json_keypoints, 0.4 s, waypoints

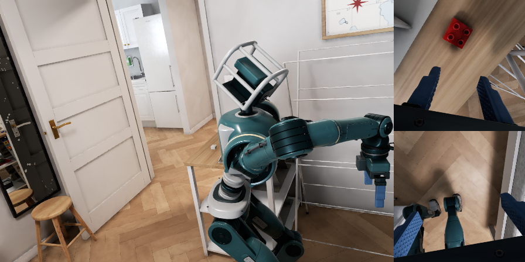R 409 -255 997, 0 0 -100, 0 -100 0, 110. L 73 686 820, 16 7 -98, 96 21 18, 52. Base. Camera 195 -1095 1531, -32 89 -33, 95 28 -17
{"right": {"points": [409.1, -254.7, 1117.4, 409.4, -189.6, 997.4, 409.2, -319.6, 997.4]}, "left": {"points": [53.5, 678.0, 937.8, 108.1, 694.0, 826.1, 38.5, 678.8, 813.4]}, "base": [0.0, 0.0, 0.000]}

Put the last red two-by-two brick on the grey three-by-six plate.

{"right": {"points": [409.1, -254.8, 1117.3, 409.4, -189.8, 997.3, 409.2, -319.8, 997.3]}, "left": {"points": [55.6, 738.1, 922.3, 91.4, 734.3, 802.3, 19.3, 740.4, 802.4]}, "base": [-0.2, 0.0, 0.000]}
